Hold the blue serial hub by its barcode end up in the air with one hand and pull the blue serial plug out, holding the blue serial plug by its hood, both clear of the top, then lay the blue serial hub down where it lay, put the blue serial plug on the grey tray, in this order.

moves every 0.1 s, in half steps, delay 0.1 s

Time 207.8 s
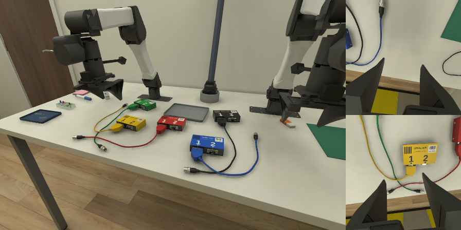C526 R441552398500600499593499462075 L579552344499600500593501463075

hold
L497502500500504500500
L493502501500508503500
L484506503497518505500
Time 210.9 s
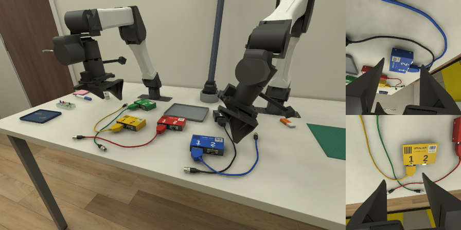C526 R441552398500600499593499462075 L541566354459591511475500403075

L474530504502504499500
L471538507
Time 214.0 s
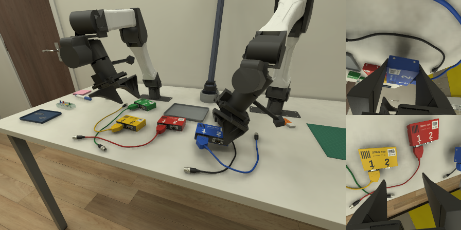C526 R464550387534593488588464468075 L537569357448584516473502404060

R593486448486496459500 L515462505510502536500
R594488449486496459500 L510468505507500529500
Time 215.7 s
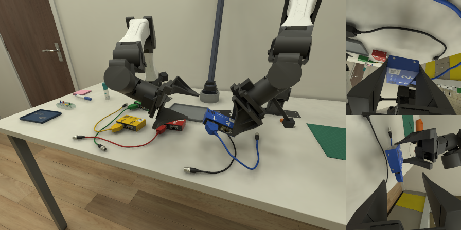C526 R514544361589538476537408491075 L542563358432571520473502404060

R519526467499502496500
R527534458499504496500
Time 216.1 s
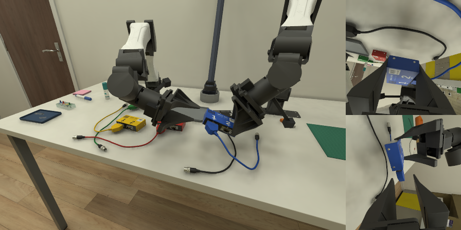C526 R518548356590536474535407490036 L541563358432571520473502404060

R535534461500504497500
R537528470
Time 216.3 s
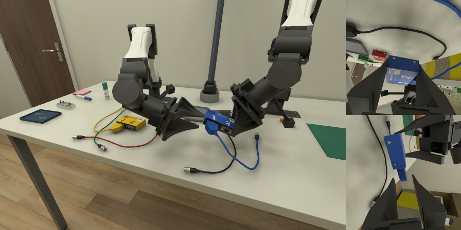C526 R521552352590535473533406491036 L541563358432571520473502404060

R531520481
R522514486
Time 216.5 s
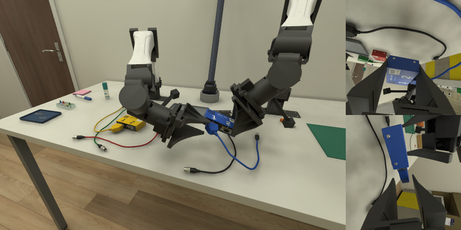C526 R524554349590534472533406490036 L541563358432571520473502404060

hold
hold
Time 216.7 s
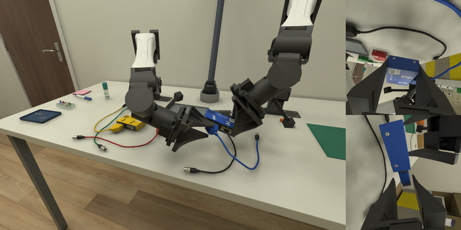C526 R526556348590534472533406490036 L541563358432571520473502404060

R502502496
R502502496500502500464
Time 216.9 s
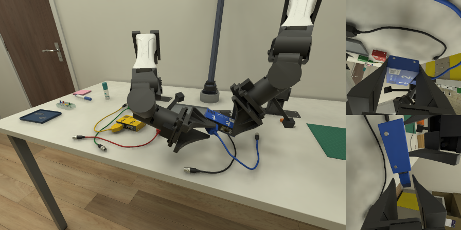C526 R527556348590534472533406490036 L541563358432571520473502404060

hold
hold
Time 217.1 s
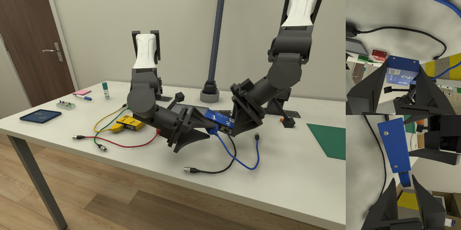C526 R527556348590534472533406490025 L541563358432571520473502404060

L492492499498502507500
R500506497
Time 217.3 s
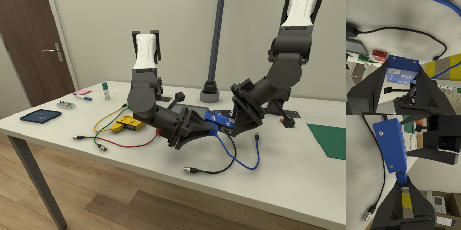C526 R527556348590533473532406490015 L542563358433571520473502404060

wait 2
R494506487494504505500 L495490515507504505500
R490508477491510508500 L498490531514506504500
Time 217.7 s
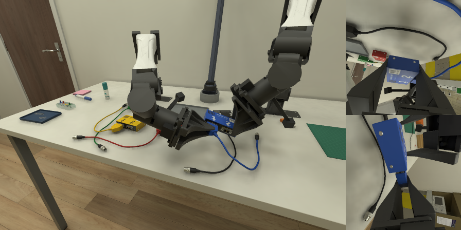C526 R527556348590533472532406490015 L542564359433571520473502404060

R488508465485514510500 L505490549521508503500
R483510454481518514500 L509492564530508503500
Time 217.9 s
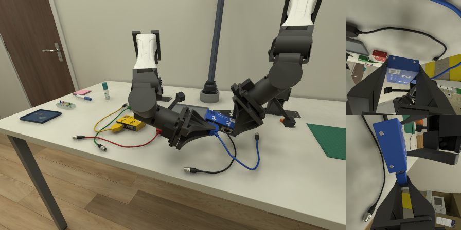C526 R527556347590534472532406490015 L542563359433571522473504404060

R477508443476520515500 L509490574534510502500
R473508436473524518500 L512488586540512503500
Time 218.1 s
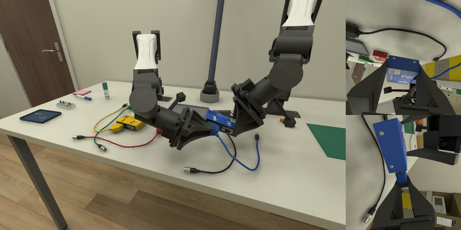C526 R527556347590534471532406490015 L542564360433571522473505404060

R470506430472526519500 L512484596544512501500
R468506427470530521500 L515484604548512500500
R467506423469530522500 L517482610551512500500
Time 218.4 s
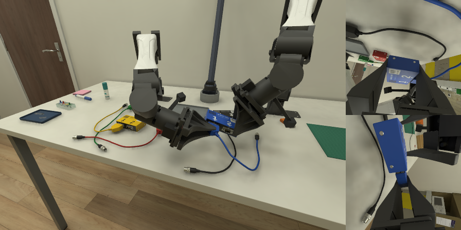C526 R527556347589534471533406491015 L542564360433571523473505404060

R464506420467532523500 L518480615552512499500
R463506415 L520480616555512499500
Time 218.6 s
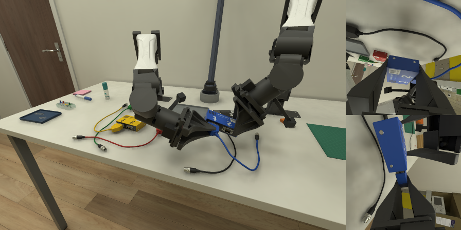C526 R527556346589534470533406491015 L542564361433571523472505404060

R463506415467534523500 L519478619
R470504433 L515480593545508500500
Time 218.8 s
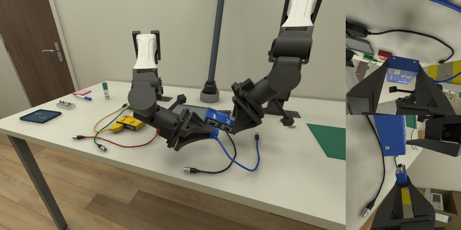C526 R524557341585536462537407494015 L544563368435568533470516406060

L504484541
hold
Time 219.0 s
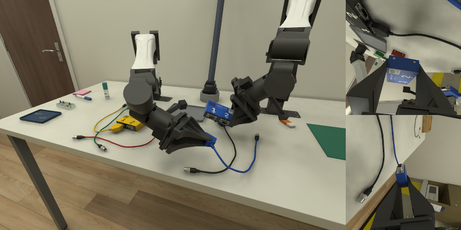C526 R523557337581537455540409498015 L545562374436565541469526409060

R496498490
hold
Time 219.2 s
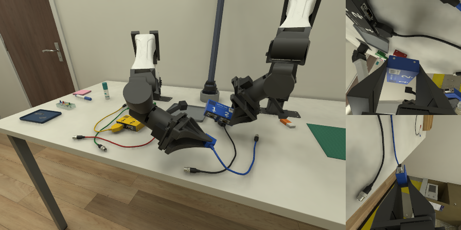C526 R522557336580537454541409498015 L545562375436565542469528409060

hold
R496500493 L490494501500502503500
R494502490 L485500492494502500500
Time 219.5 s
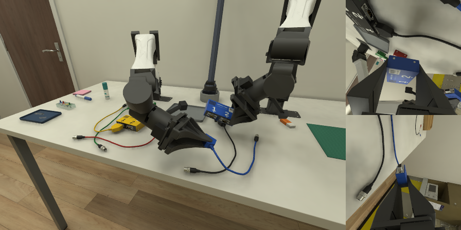C526 R522557336580537454541409498015 L545562375436565542469528409060

R490508485 L477508477488502492500
R485512483 L471518464480500486500
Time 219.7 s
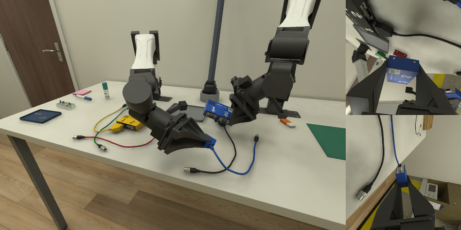C526 R522557336580537453541409498015 L544562374437566541468527409060

R484518482 L466524452473500481500
R483518483 L465528448470500478500
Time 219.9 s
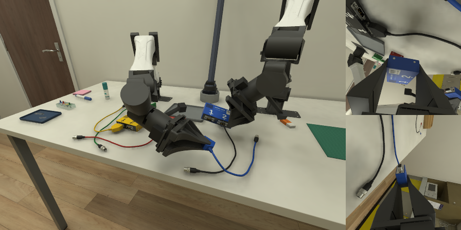C526 R521558334580537453541409499015 L542564371441571537469523408060

R484520485 L464528447469500477500
R482520486 L465528448470500478500
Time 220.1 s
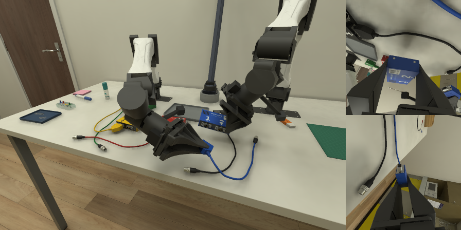C526 R519560333580537452542409499015 L540567366447579530471516406060

R482520486 L466532452473500481500
R484518488 L468534461478500484500
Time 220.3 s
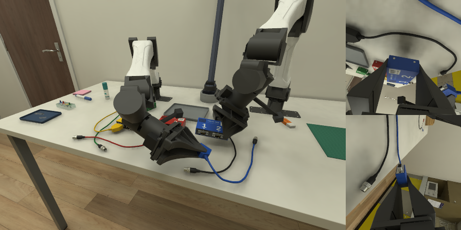C526 R518562331579537452542409499015 L537569362454586523472510405060

R489514491 L478534474485500492500
R495512494 L485534486492498497500
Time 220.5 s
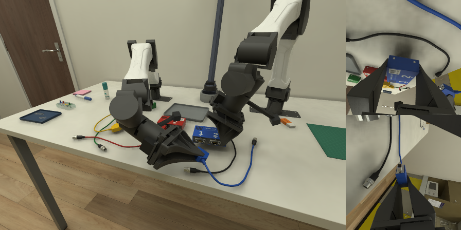C526 R516563330579537452542409499015 L535573358459590516472505404060

L490530495
L495526497
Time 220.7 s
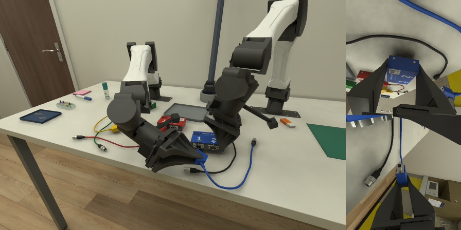C526 R516564329579537452542409499015 L534576357461591513472502404060

L496516498498500501500
L496512498
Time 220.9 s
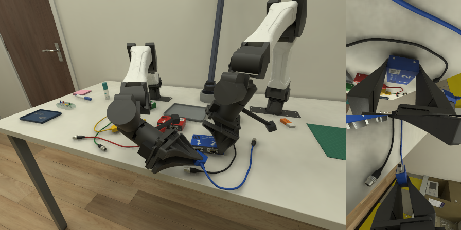C526 R516565328579537452542409499015 L533578356461591513473502404060

hold
hold
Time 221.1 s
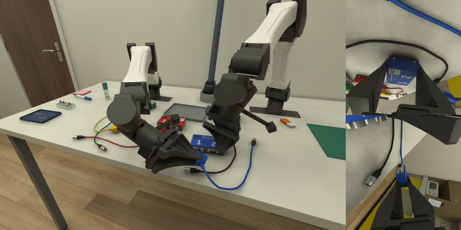C526 R516565328579537452542409499015 L534579356461591513472502404060

L496508498498500501515
hold
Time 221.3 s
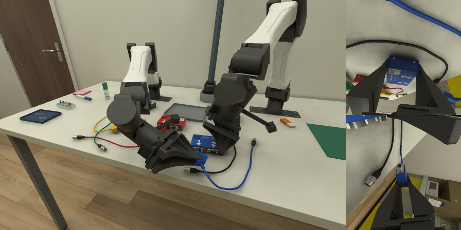C526 R516565328579537452542409499015 L534579356461591513472502404060

hold
L496504498
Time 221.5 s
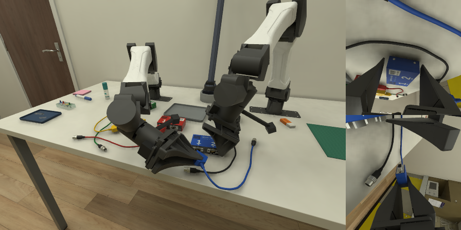C526 R516565328579537452542409499015 L533579356461591513472501404075

L499498498
L502490496
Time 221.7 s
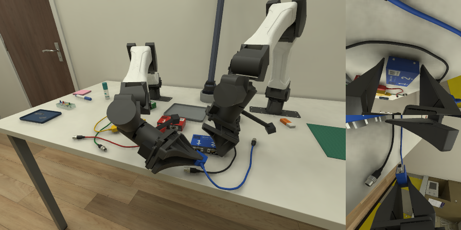C526 R516565328579537452542409499015 L533579356461591513472502404075

L509476495
L516460494
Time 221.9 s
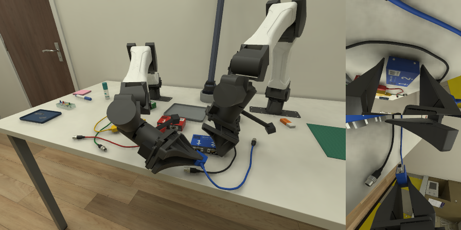C526 R516565328579537452542409499015 L534579356461591513473501404075

R505498506 L529448491
R512494511 L542444487
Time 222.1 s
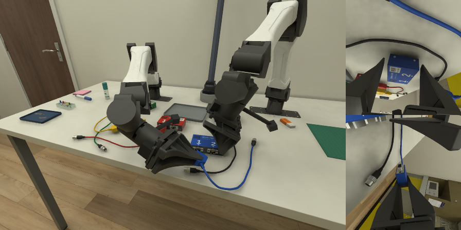C526 R516565328579537452542409499015 L535576356461591512473501404075

R523486520501498502500 L562444483
R539474527501498504500 L582446478
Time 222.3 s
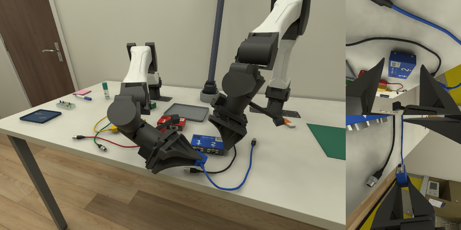C526 R516565329580538452542409498015 L538571354461591512473501404075

R559464536502498506500 L598450475
R572458549504500507500 L602450471
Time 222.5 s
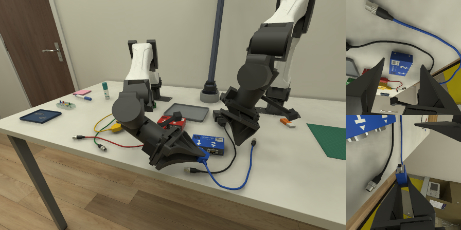C526 R520563332580539453543410498015 L546566353461591512473501404075

R575458561507500508500 L602452471
R571462568505500509500 L595452472
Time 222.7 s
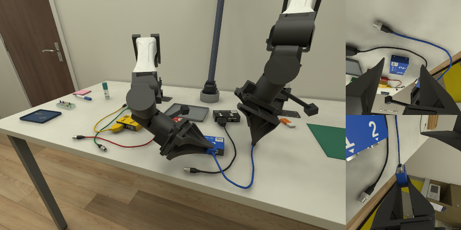C526 R526560336579541454545411497015 L555562350461591512473501404075

R562472576506498510500 L582458478
R548484588506498510500 L561468484
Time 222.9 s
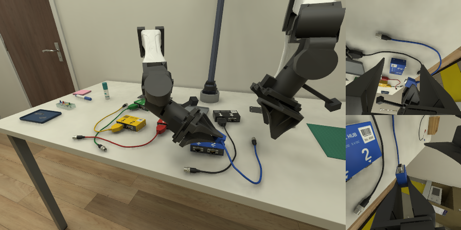C526 R532556343578544456547412495015 L564558347461591512473501404075

R533496601506498510500 L539478490
R516506609506500510500 L519488497
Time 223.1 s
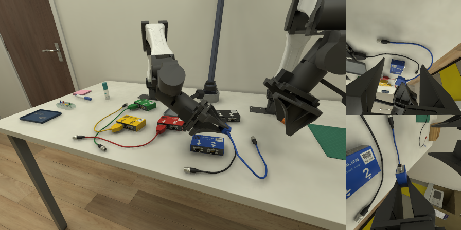C526 R537555350577548457551414494015 L571555346461591512473501404075

R499512610506500510500 L506494500
R485516610506500510500
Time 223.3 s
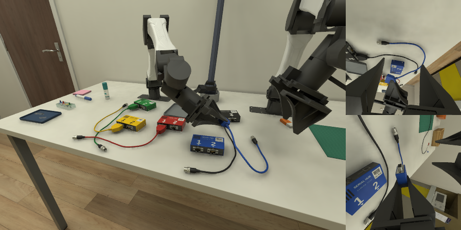C526 R539555361575552459554416492015 L573553345461591512473501404075

R469518607506498510500
R454520605504498510500
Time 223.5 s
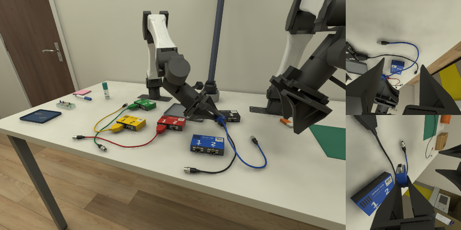C526 R538557371573556461556418489015 L573553345461591512473501404075

R445518604504498510500
R438518605505498509500
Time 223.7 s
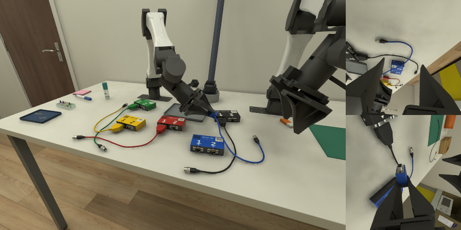C526 R534559381572559462559420488015 L573553345461591512473501404075

R438516605505498509500
R439518607505498509500
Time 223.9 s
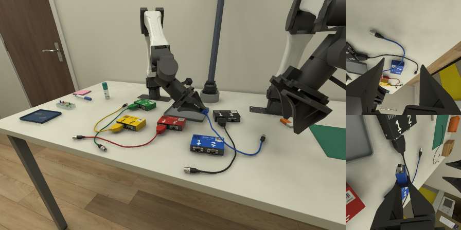C526 R528560390570561463562422487015 L573553345461591512473501404075

R444520606507498508500
R451524602507498508500
